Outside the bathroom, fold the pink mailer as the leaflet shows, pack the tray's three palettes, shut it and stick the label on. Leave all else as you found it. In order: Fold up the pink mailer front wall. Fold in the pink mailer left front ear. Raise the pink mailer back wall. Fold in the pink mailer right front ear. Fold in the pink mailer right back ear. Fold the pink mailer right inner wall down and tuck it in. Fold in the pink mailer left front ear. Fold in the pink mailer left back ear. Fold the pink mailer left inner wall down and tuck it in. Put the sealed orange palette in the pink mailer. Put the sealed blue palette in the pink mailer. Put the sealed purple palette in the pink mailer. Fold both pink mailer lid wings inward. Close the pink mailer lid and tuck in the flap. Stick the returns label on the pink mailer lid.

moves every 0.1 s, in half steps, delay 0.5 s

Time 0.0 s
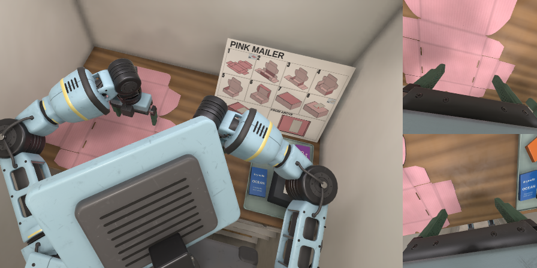C564 R514703332500600500597500477110e579667294 L459702359501600500597500477110e395665319

hold
R500496500 L500496500
R500488500e498494499 L500488500e503506504
R500478500e496488498 L500478500e502504505
R500470500e496478498 L500470500e504496502
R500462500e496472496 L500460500e507490504
R501454498e494466495 L501454498500500500500e507484504
R500448500e494458495 L502448501503500499500e508474502
R500454500e496458496 L500454500e507472499
R500454500503500499500e496456494 L500454500e507468499
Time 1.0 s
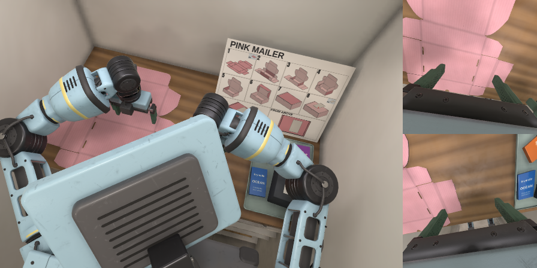C564 R514699332500600500597500477110e579665294 L459698359501600500597499477110e396665320

R500458500e496460494 L500458500e504468500
R500464500e496466496 L500462500e504472500
R500466500e498466495 L500466500e503474499
R500462500e496464496 L500462500e505472498
R500460500e496460494 L500460500e506468496
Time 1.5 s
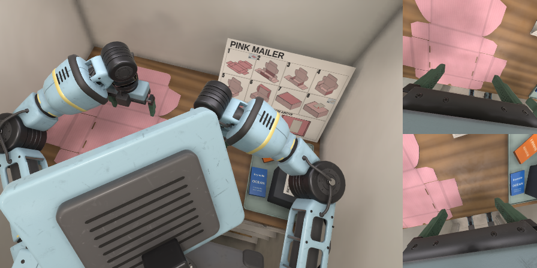C564 R514685332500600501597500477110e577653292 L459685359501600501597499477110e398658320

R498456499e495456493 L500456500e506464496
R498456499e495456493 L500456500e505462494
R500456500e496454491 L500456500e505462494
R500454500e496450489 L500452500503500499500e505458494
R501456498e495454488 L501456498e505462494
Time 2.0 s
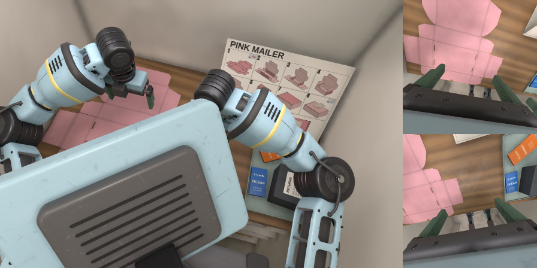C564 R514676332500600501597500476110e576645291 L459675359501600501597499477110e399652320

R501456498e495454488 L501456498e506462492
R500456500e494452486 L500458500e507458490
R500458500e492452485 L500458500e508458488
R500454500503500499500e491450482 L500454500e509456487
R499456497e489450481 L500456500e510456485
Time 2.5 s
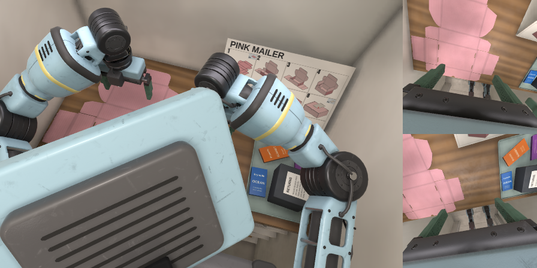C564 R514663332500600501597500476110e574631289 L459662358501600502597499477110e401640318

R499458497e486450479 L501458498e511458483
R500462500e483452476 L501462498e513460482
R499466502e480454474 L500464500e515462479
R501472503497500501500e476460472 L499472502e519466476
R502484501e474468471 L501484503499500502500e522472475
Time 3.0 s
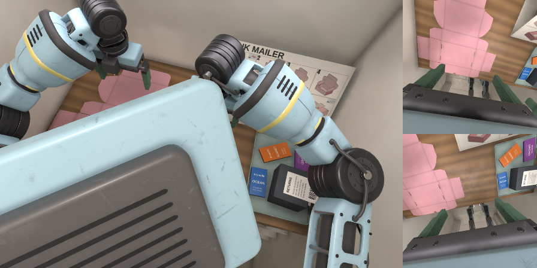C564 R514651332501600502597500476110e572617284 L459650358501600502597499477110e403628315

R501496503497500501500e480484481 L501498503497500501500e520490483
R501506503 L501508503497500501500e513506496
R501510503 L501512503
R501496503500500500500 L501496503
hold
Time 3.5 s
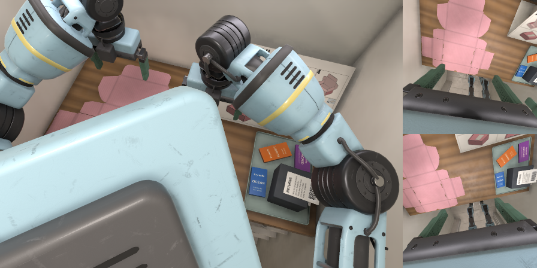C564 R514642332500600501597500476110e566606277 L459641358501600502597500477110e408618309

hold
L532520512494500499460e529488506
L562546524487502498460e563480509
L564552533486502497460e579488508
L549542532486502497460
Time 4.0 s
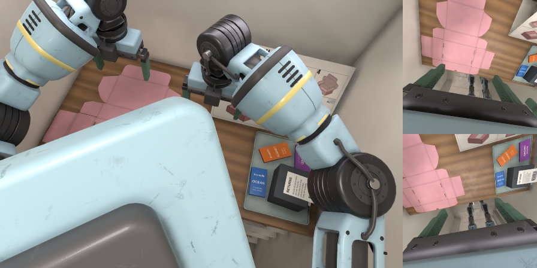C564 R514644333500600500597500476110e565606277 L459643359500600500597500477110e410620309

L536540527486502497460
L521524515492500498460
L508506506500500500460
L500498500503500499472
hold
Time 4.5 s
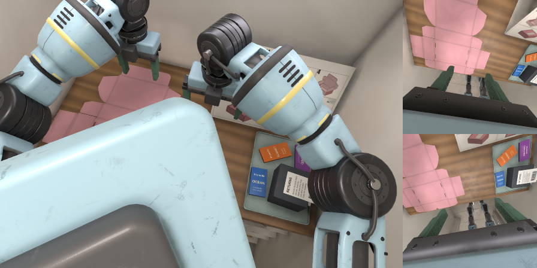C564 R515643333500600500597500476110e565606277 L471653365502599489597496476057e426617310

L500500500500500500500
hold
hold
hold
R498498499
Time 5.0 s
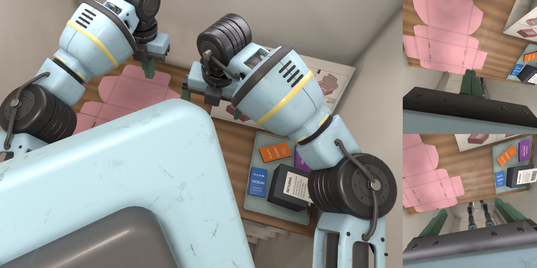C564 R514643332500600500597500476110e565606277 L473656367503599486597494476000e432618310

L497496501
hold
hold
hold
hold
B501504504
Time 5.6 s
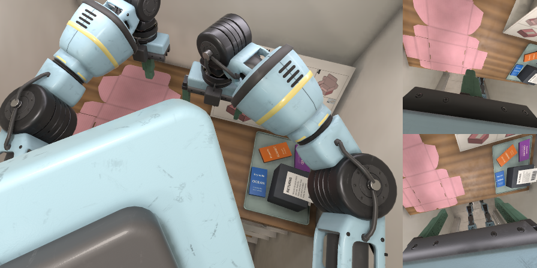C564 R514643332500600500597500476110e565606277 L473656367503599486597494476000e433617310

B502511511
L497500501 B503519518
B504526524
B505530528
B505533530
B505533531
B505532530
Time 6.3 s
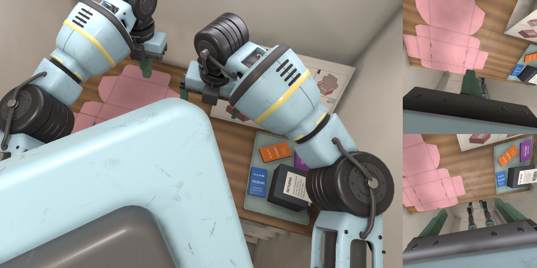C564 R510643334500600500598500478110e559606280 L468656368502599486597494477000e426617310

B505529528
B504525523
B503518517
B502511511
hold
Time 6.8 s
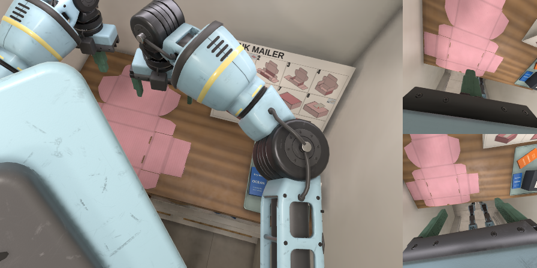C564 R480643342500600500599500489110e535606294 L435656371504599487599494488000e400617309

hold
hold
hold
hold
hold
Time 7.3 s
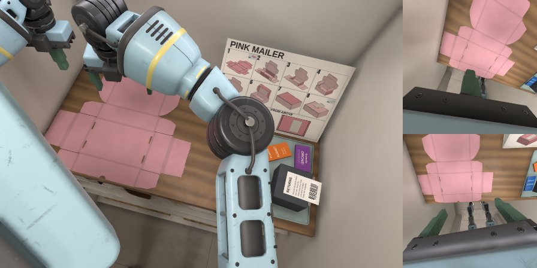C564 R461643345500600500600500496110e522606300 L414656371506599487600494495000e386617307

E489502
E463505
E429509
E398514
E376517
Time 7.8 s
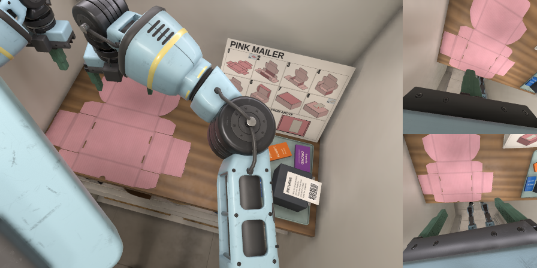C564 R462643345500600500600500496110e522606300 L415656371505599487600494495000e386617307

E370518
E381516
E407512
E443508
hold
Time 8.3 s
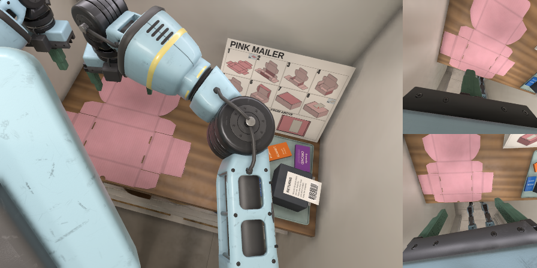C564 R462643345500600500600500496110e522606300 L415656371505599487600494495000e386617307

hold
hold
hold
hold
hold
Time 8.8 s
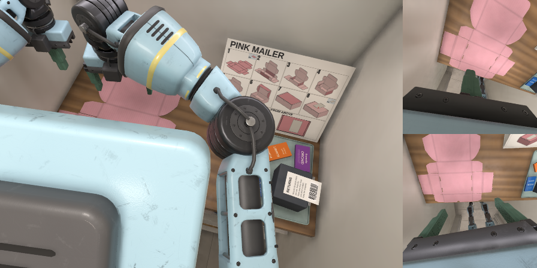C564 R462643345500600500600500496110e522606300 L415656371505599487600494495000e386617307

hold
L502504500
L508510499500502498500
L515520495499506496500
L523532492499510494500
L528542489497512493500
L536550485496512491500e502546500
L543556482497514486500e500556498
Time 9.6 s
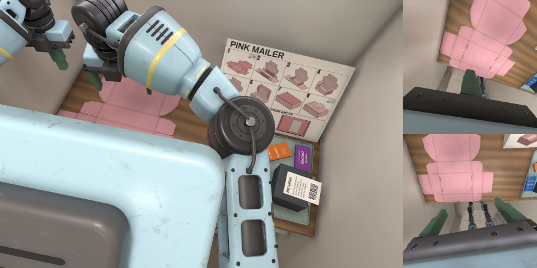C564 R462643345500600500600500496110e522606300 L415656371505599487600494495000e386617307

L547564477499516484500e497562494
L550566472499518482500e496566491
L553568468498518480500e496572489
L556570465500516478500e495578485
L554564461501514473500e492580477
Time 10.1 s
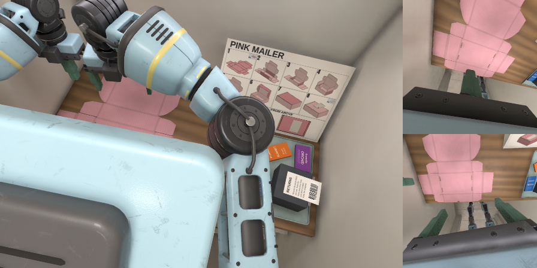C564 R462643345500600500600500496110e522606300 L423667368511598484598487485000e386628307

L551558460503512471500e492582471
L547558457503510471500e493586465
L541554458505508473500e493586461
L535546459507504470500e491584453
L527540460507500470500e490582447
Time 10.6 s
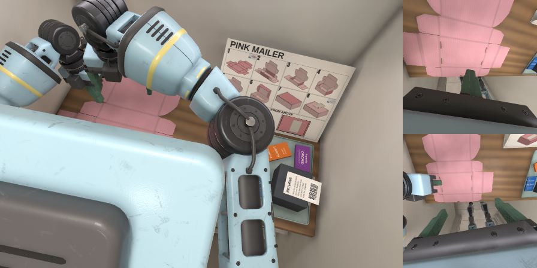C564 R462643345500600500600500496110e522606300 L437685360526595481591470470000e385647304

L518536464507498472500e491578443
L508534466509494474500e490576439
L500526469510492476500e489570433
L491524473510490478500e491562430
L483522475511488482500e491556430
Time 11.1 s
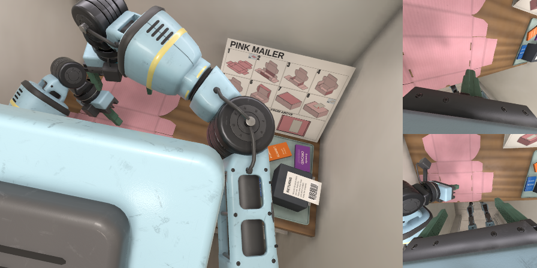C564 R462643345500600500600500496110e522606300 L447698350546587482578451462000e383666295

L475522476512486486500e491550430
L472520479510484488500e491544432
L468516482508484488500e492538436
L466514484509486492500e491530441
L466514484509488494500e492524445
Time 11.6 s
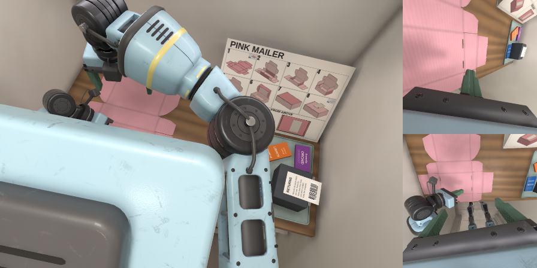C564 R462643345500600500600500496110e522606300 L449706341566575492567437461000e381685278

L467510486507488497500e495520450
L471512487506490497500e496516458
L476508490506492499500e496512466
L480506494504492499500e495508474
L487504494e497504484
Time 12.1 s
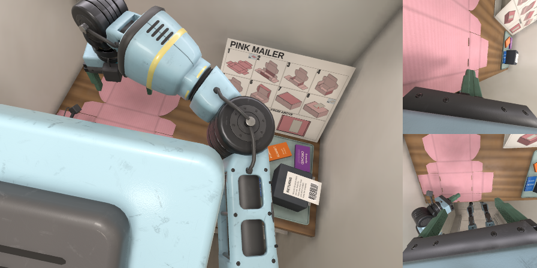C564 R462643345500600500600500496110e522606300 L440712335574567510565433464000e378697258

L495502497500498500500
hold
hold
L500500500
hold
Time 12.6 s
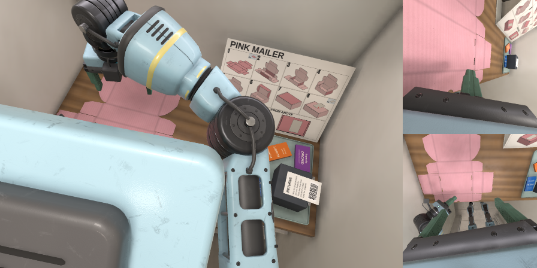C564 R462643345500600500600500496110e522606300 L434714332574565519567434466000e377700250

hold
hold
L500502500
L502502500
hold
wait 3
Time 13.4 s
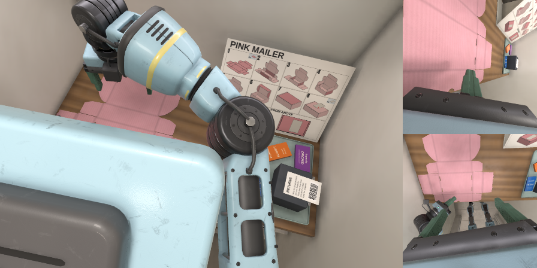C564 R462643345500600500600500496110e522606300 L433714332574565520567434467000e377700249

R496502501498502502500
R488506500497506507500
R479510498496510513500
R471510497495514519500
R463512497494518523500e507510503
R453512497491522528500e507512503
R444510496486528533500e507518503
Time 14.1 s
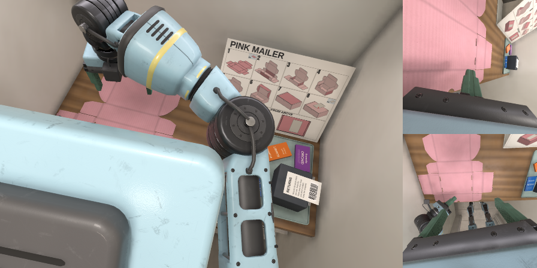C564 R461643345499600499600501495110e522606300 L433714332573565520567434467000e377700249

R440508497481534538500e509526504
R435502498478540543500e509528502
R431496501472544546500e509532502
R429486503464548547500e509534502
R433482511456552549500e511538504
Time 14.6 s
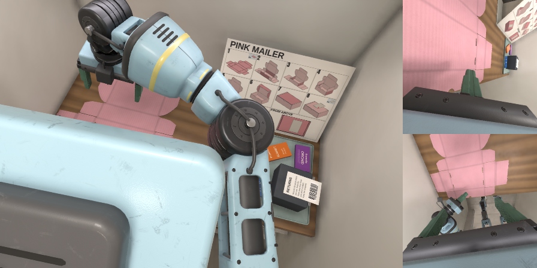C564 R451646344478597495595521478110e523610301 L433714332573565519567434467000e377700249

R436470518451554552500e513540502
R444462527443558555500e512540500
R454458539435560555500e514544499
R467456551429560556500e512546500
R482458565423560557500e514548497
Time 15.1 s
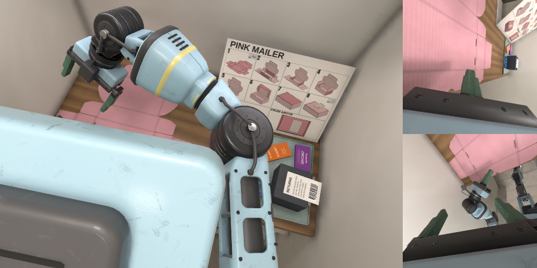C564 R435646344442581488569541440110e525617301 L433714332573565519567434467000e377700249

R500456575419558558500e513544493
R519470588414556561500e513548493
R537486597410556562500e513550492
R551502600410554562500e512550490
R566514600412552563500e512546488
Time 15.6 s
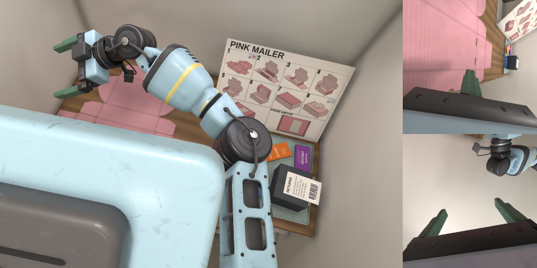C564 R421636353407538497509513401110e528628302 L433715332573565519567434467000e377700249

R578540599411550566500
R588556591415550565500
R595572582418550562500
R597586569422548562500
R596598555426546559500
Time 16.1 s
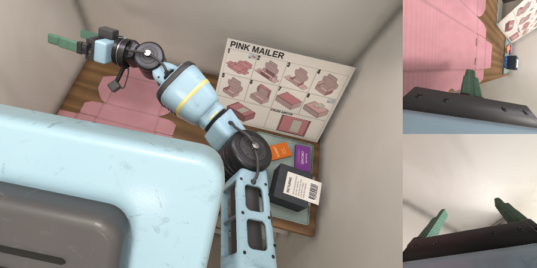C564 R427629376407496535476433430110e531639300 L433714332573565520567434467000e377700249

R591606540431546556500e510534486
R586606526439546552500e510530486
R580606513444544547500e506530487
R572602503449540542500e506526487
R562594494456538537500e506522489
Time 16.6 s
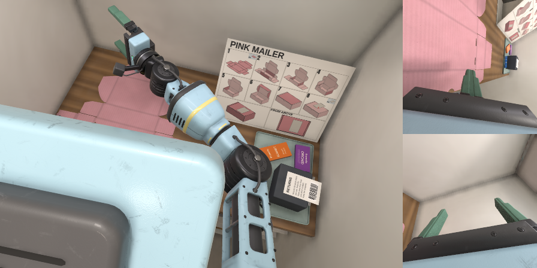C564 R451645399437495578515401505110e534651296 L433714332573565520567434467000e377700249

R555586490463534531500e504518489
R546576485468530524500e504516491
R538558487473526519500e503512493
R528552485477520517500e501512494
R520534488484514513500e501508496
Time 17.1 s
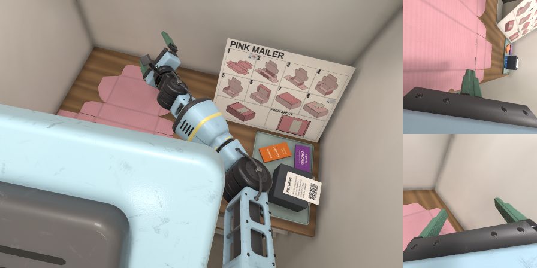C564 R474676405471525592569438538110e536660292 L433714332573565520567434467000e377700249

R513518493491508508500e502502498
R506514497
hold
hold
R481512473489512504486 L477510476514498508500
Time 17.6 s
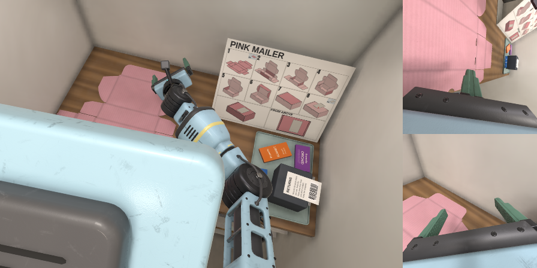C564 R484692402486543589587462532110e537663290 L433714332573565519567434467000e377700249

R462526448479522508500 L456520451527494515500
R451530434476526511500 L445522437534492516500
R453528436474526511500 L448520439536494516500
R456530439474526511500 L448522443534494516500
R456532439474526511500e457510498 L448522443532492516500e482486381
